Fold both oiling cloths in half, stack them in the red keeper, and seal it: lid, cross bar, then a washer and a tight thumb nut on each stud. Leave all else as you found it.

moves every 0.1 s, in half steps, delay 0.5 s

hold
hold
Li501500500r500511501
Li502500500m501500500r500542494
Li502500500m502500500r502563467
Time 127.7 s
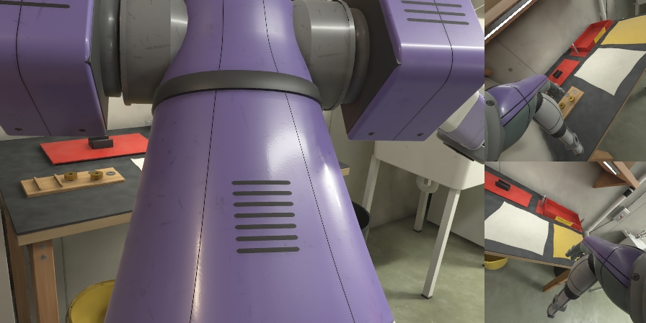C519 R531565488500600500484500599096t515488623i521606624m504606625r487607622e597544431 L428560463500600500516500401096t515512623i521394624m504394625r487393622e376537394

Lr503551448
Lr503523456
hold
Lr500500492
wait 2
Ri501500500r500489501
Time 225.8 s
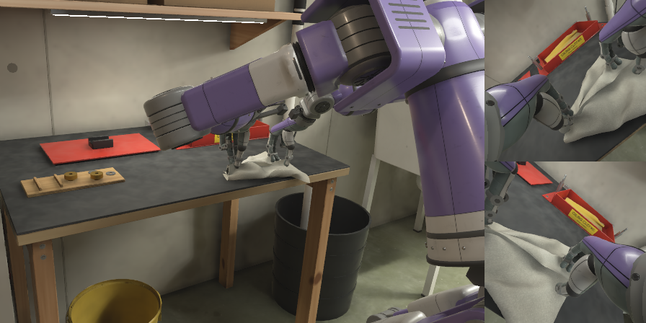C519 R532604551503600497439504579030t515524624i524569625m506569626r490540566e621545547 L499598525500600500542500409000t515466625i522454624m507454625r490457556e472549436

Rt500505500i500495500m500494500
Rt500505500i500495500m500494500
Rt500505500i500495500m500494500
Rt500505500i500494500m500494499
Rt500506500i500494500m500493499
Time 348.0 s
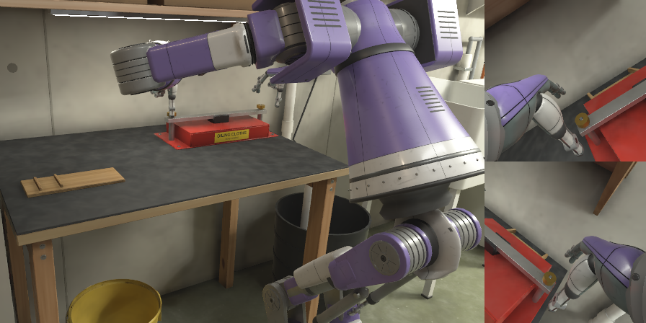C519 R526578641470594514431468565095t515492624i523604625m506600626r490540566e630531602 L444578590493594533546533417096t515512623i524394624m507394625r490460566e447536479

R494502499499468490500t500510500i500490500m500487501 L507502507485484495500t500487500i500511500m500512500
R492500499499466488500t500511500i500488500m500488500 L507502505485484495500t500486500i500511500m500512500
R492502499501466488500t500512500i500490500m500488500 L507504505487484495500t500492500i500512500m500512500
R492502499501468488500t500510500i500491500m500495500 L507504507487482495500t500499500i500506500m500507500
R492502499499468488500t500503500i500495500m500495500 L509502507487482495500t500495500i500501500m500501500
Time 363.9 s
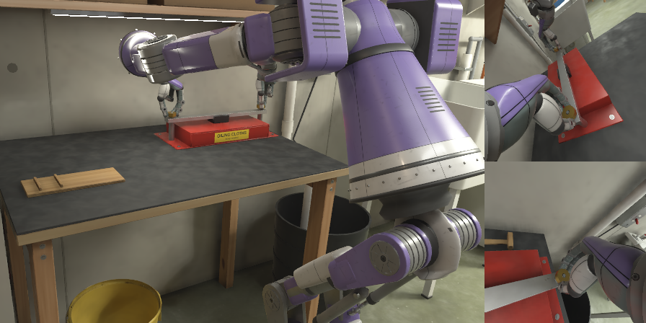C519 R521585639500600499519501598019t511527624i524562625m506561624r490543556e591522607 L448585593500600501423501436019t518472624i522435626m506442624r490457556e454534511

hold
L501500492t505475492i498524492m500504500
Lt513482494i498518494m500508497
L497500488t514483495i497519494m500508497
Re498520498 Lt514481494i495519494m499508496
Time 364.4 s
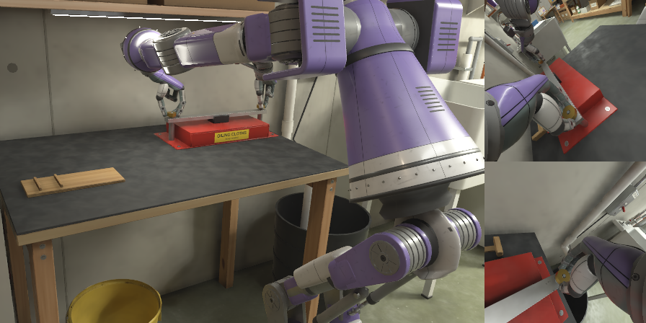C519 R521585639500600499535501594019t508527624i524561625m506562624r490543556e586522606 L449585593500600501408501462015t511470623i523436626m506444623r490457556e460531524

Re502540496 Lt514480493i496520493m499509496
Re501548492 Lt514479493i495521493m499509496
Rt520530488i497485494e499546490
Re497546488 Lt515478492i493521492m500509496
Re495538490
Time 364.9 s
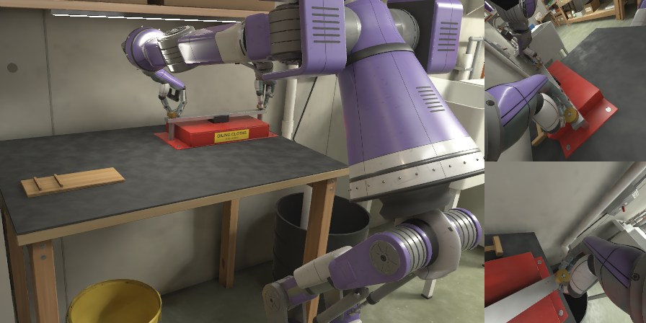C519 R521585639501600499535501594019t509527624i524561625m506561624r490543556e586522606 L449585594501600501407501464001t503461620i525440626m506448622r490457556e463530527

Lt515477491i495523491m500510495
hold
hold
hold
Rt512517495i498491497m499493497 Lt514479493i496520492m502507496
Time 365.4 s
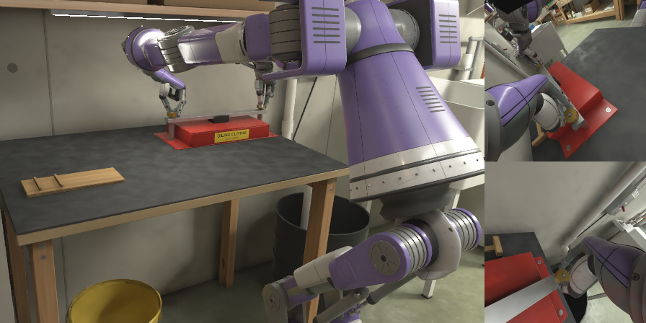C519 R522585639501600499535501594019t510527624i524561625m506561624r490543556e587534604 L450585594501600501406501465001t502461621i523440627m505450623r490457556e462530527

Rt501502500i500499500m500499500 Lt513494499i498506497m503495500r500501504
Rt500499500i500501500m500501500 Lt512513503i499488500m501481502r500501505
Rt501499500i500502500m501502500 Lt512522503i499484499m501475502r500503507
Rt502499500i500503500m500502500 Lt514524503i500484498m501476501r500502507
Rt502498500i500503500m500502500 Lt512518501i499490498m501488501
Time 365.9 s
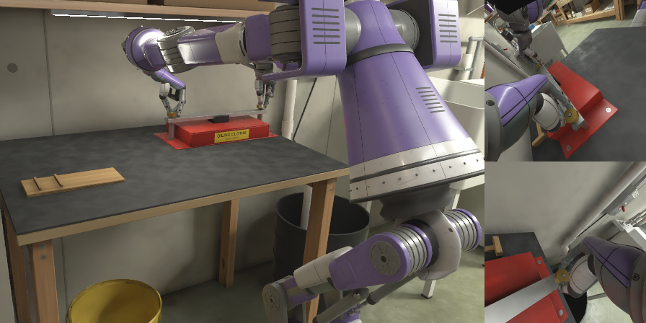C519 R522585639501600499535501594019t510527624i524561625m506561624r490543556e587536604 L450585594501600501407501464000t502461621i525441627m503451623r490457556e462530527

Rt504494500i500508500m500508500r500499503 Lt503506500i499496499m501496500
Rt505490500i500512500m500514500r500499505 Lt499499500m500501500
Rt504493500m500512500r500499505 Lm500501500
Rt503497500m500506500r500499506
Rr500499505
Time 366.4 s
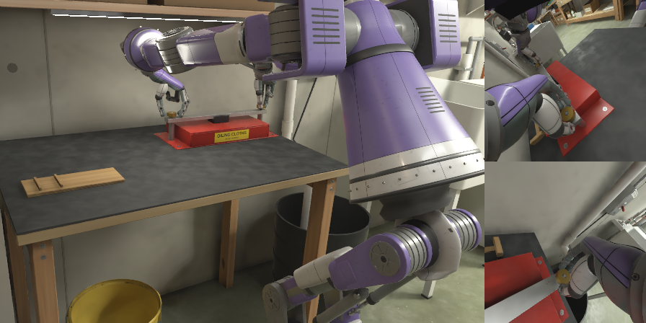C519 R521585639500600499536501593025t509524624i524564625m506564625r490543556e587536604 L449585592500600500407500464043t515482624i525425626m506424625r490460565e462530526

Rm500499500r500499504
R502490500 L500494500500498500500
R502474500 L500484500500494500500
R515466492502494500500 L500480500500486500500
R540476482502480500500 L500488498500472500500e469504453
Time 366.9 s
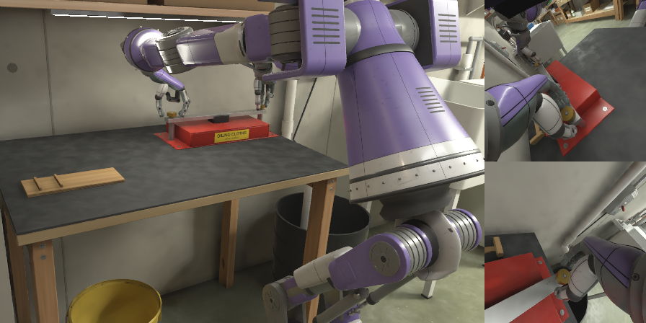C519 R521585639500600499536501593046t514516624i524576625m506578625r490541563e587536604 L449585592500600500407500464046t515484624i524423625m506423625r490460566e462530526

R562490474504470500500 L500498498500464500500e468508443
R573498468504466500500 L500500500502460500500
R577500466504464500500 L500500500502460500500
R575500466502464500500 L500498500500462500500
R575500466502464500500 L500500500500462498500
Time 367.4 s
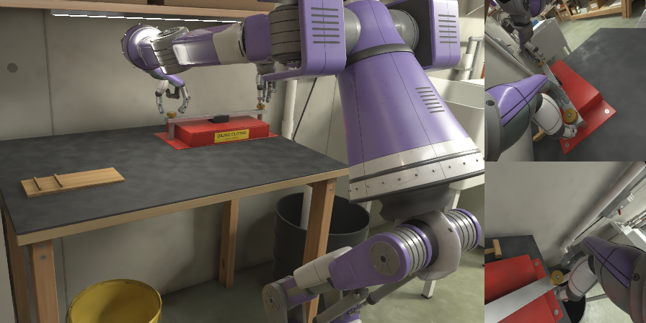C519 R523580638500600500532500595046t515516624i524577625m506577625r490540566e589534605 L449582593500600500410500457046t515484624i524423625m506423625r490460566e459530523

R575500466504464500500 L500500500502462498500
R575500466504464500500 L500500498502462500500
R575502466502466500500e608466457 L500500498500462500500
R561500472502472500500 L500498500500460500500
R531500485 L500500500500460500500
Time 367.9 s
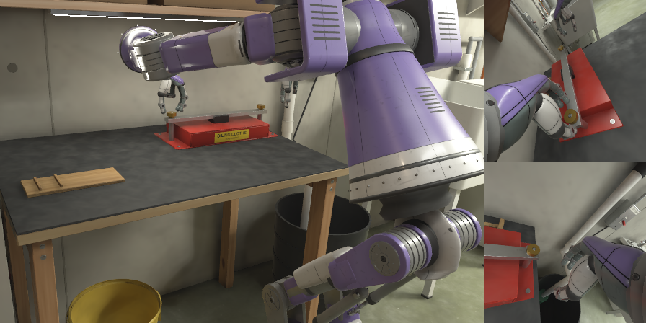C519 R544579629499600504499496600046t515516624i524577625m506577625r490540566e617533605 L449582592500600499432499427046t515484624i524423625m506423625r490460566e452533509

R506502497500496500500 L498502500500462500500e492490477
L498500500500460500500
L500498500500460500500
L502500500500462500500
L500500500500462500500
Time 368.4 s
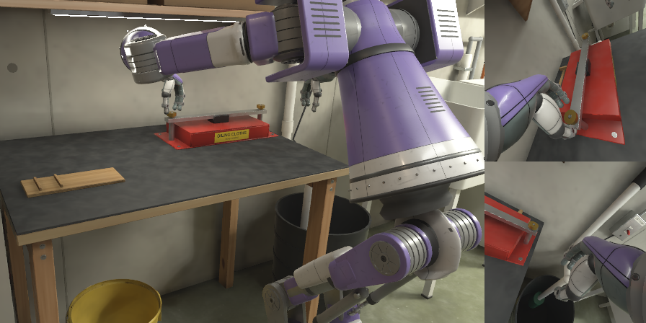C519 R562579620498600508470492595046t515516624i524577625m506577625r490540566e645526595 L449582592500600500463500407046t515484624i524423625m506423625r490460566e449533499

L500500500500460500500
L500500500500460500500
L500500500500462500500
L500500500500460500500
L500500500500460500500
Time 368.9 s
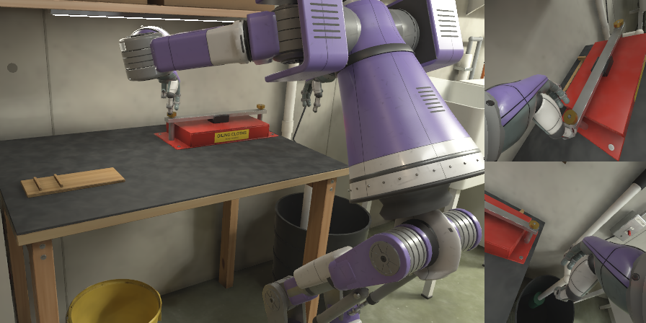C519 R562579621498600508469492595046t515516624i524577625m506577625r490540566e647526594 L449582592500600500499500400046t515484624i524423625m506423625r490460566e447531494

L500502500500464500500
L500504500500470500500e503500512
L500510500500478500500
L500516500500490500500
L502518500
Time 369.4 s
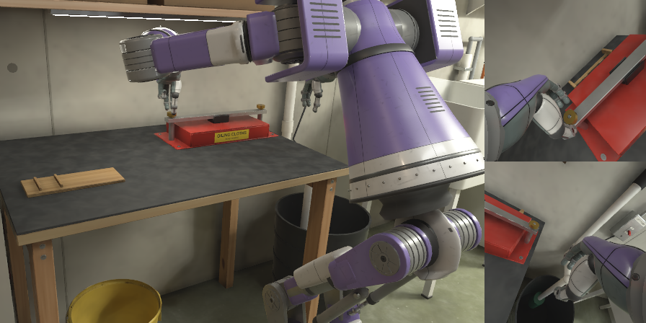C519 R562579621498600508469492595046t515516624i524577625m506577625r490540566e647526594 L448582592500600500537500407046t515484624i524423625m506423625r490460566e447532494

hold
hold
hold
Lt500496500i500505500m500505500
hold
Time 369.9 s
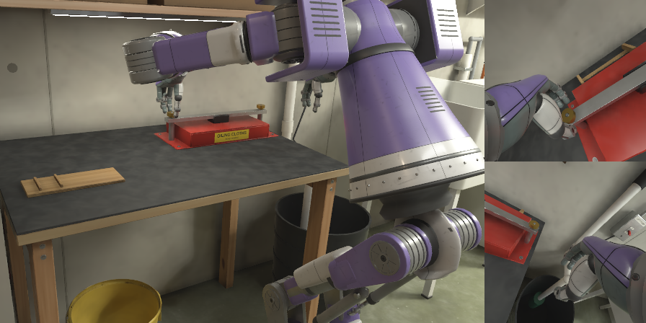C519 R562579621498600508469492595046t515516624i524577625m506577625r490540566e646526594 L449584592500600500555500416046t515484624i524423625m506423625r490460566e448533497

Lt500496500i500505500m500505500
Lt499496500i500504500m500505500
Li500504500m500505500
Lt500496500i500504500m500505500
Lt500496500i500504500m500505500
Lt500496500i500504500m500505500
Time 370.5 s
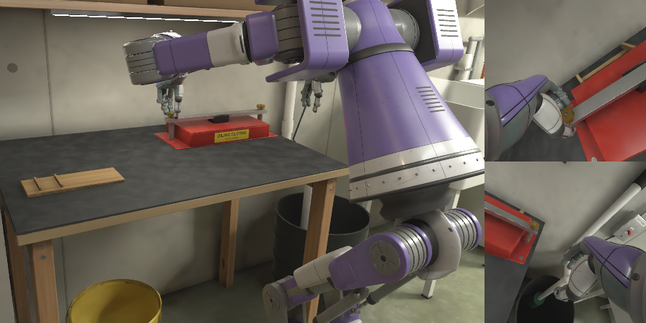C519 R562579621498600508469492595046t515516624i524577625m506577625r490540566e646526594 L449585592500600500554500416038t516481624i524427625m506427625r490460566e448534497

Lt500496500i500504500m500505500
Lt500501500i500504500m500500499
Li500504500m500500499
L500502500i500505500
Lt500498500i499500500
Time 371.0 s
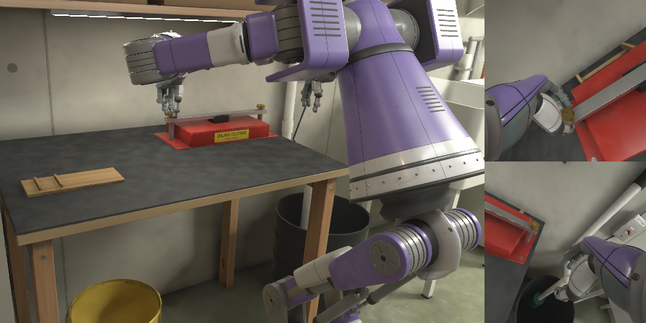C519 R562579621498600508469492595046t515516624i524577625m506577625r490540566e646526594 L449585592500600500554500416027t515476624i524433625m506435625r490460566e448534497

Lt501490498i499503499m500504499r500500499
Lt501484497i498505498m500506498r500500497
Lt501485496i499507497m500507497
L498500500500506500500t501483495i499508497m499508497r500500497
L498500500500522500500t502480494i499510497m499509496r500500497
L498498500500534500500t501479494i498510497m499510497
L498498500500538500500t501477492i498511496m500511496r500500497
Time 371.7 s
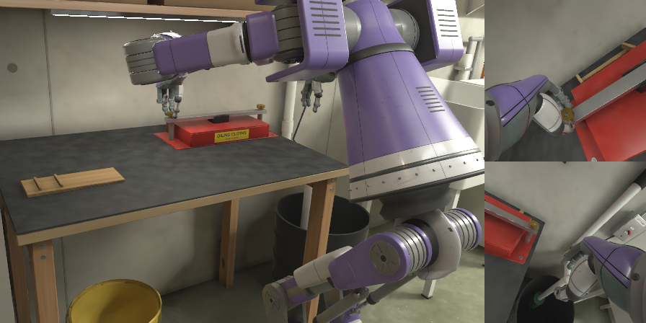C519 R562579621498600508469492595046t515516624i524577625m506577625r490540566e646526594 L449585592500600500554500416023t515475624i524438625m506435625r490460566e448534497

L500500500502538500500t500474490i498513495m500511495r500499497
L500500500502538500500t498472490i498514495m500511495
L500498500500540500500t496473490r500499498
L500498502500540500500t493474491r500499498
L502500502500540500500
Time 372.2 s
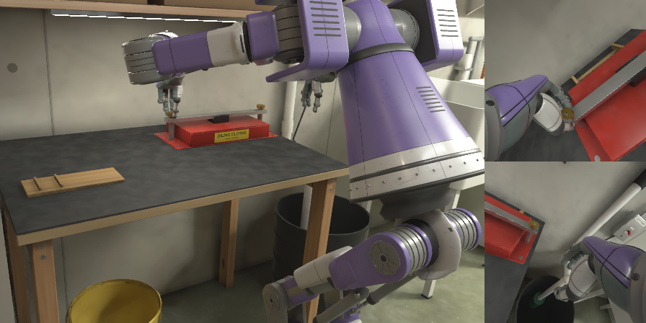C519 R562579621498600508469492595046t515516624i524577625m506577625r490540566e646526594 L449585592500600499542499409020t517473624i524439625m506437624r490460561e448533495

L502500500500538500500t489474490m500508496r500499499e499492508
L500500500500540500500
L498500500500540500500t488475490i497512495m501510495r500499499
L498500500500532500500t486475490m501511495
R500500500 Lt487476490i498508497
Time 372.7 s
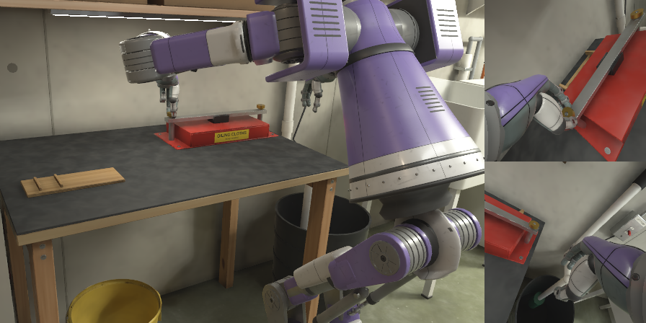C519 R562579621498600508469492595046t515516624i524577625m506577625r490540566e646526594 L449585592500600500507500400018t523472624i524438625m505440624r490458557e447532494

L490498501502504500500
Lt485476490
L490498501500500502500
hold
hold
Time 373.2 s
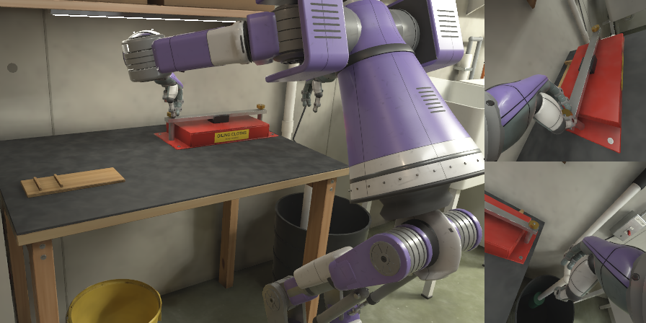C519 R562579621498600508469492595046t515516624i524577625m506577625r490540566e647526594 L450585592500600500473500404014t523470623i523442624m506438624r490457556e448532497

Lt491487496i500504499m500507498
Lt499499500i500501500m500501500
Lt500501500i500499500m500499500
Lt499501500i499499500m500499500
Lt497501500i499498500m500498500
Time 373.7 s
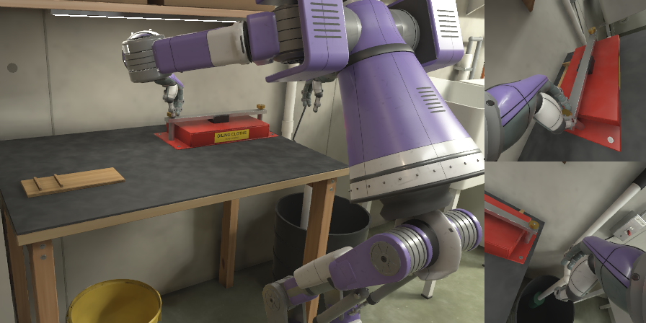C519 R562579620498600508469492595046t515516624i524577625m506577625r490540566e647526594 L450585592501600500471500404014t522469623i523442624m506438624r490457555e448532496

Lt497502500i500498500m500497500
Lt493508500i500490500m500492500r500501503
Lt491513500i500483500m500489500r500503506
Lt491512500i500484500m500490500r500503507
Lt496505500i501493500r500501506
Lt499500500r500500505
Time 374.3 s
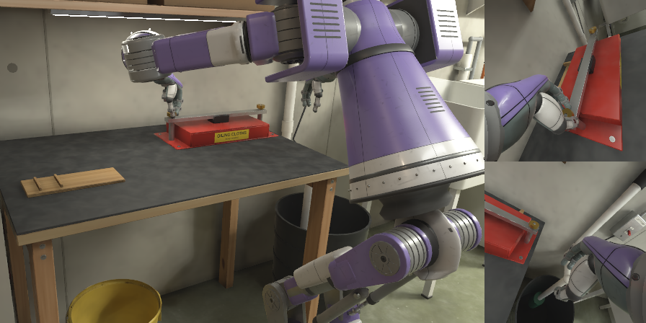C519 R562579621498600508469492595046t515516624i524577625m506577625r490540566e647526594 L449585592500600501471501404021t525473624i523438625m506435625r490457555e448532497

Lm501499501
L500496500
L500486500
L500478500
L500476500
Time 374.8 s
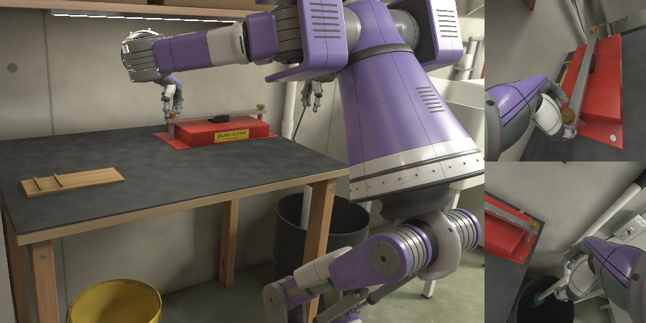C519 R562579621498600508469492595046t515516624i524577625m506577625r490540566e647526594 L449585592500600500471500404048t515486624i524421625m506423625r490460563e448532497

L500480500
L500488500
hold
hold
hold
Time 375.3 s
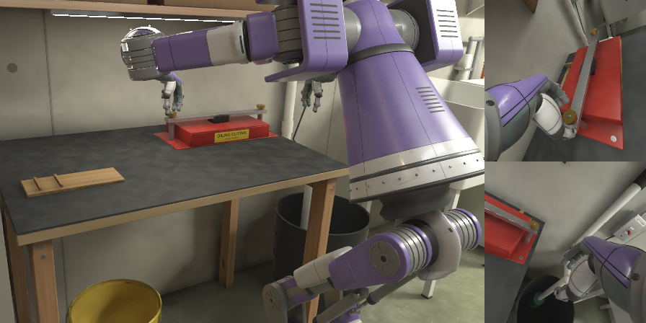C519 R562579621498600508469492595046t515516624i524577625m506577625r490540566e647526594 L449582592500600500471500404047t515484624i524422625m507422626r490460566e448531496

L497500456502486500500
L499500412504472500500
L501498395506466499500
L501498395506466499500
L501498397506466499500
L501498397506466497500
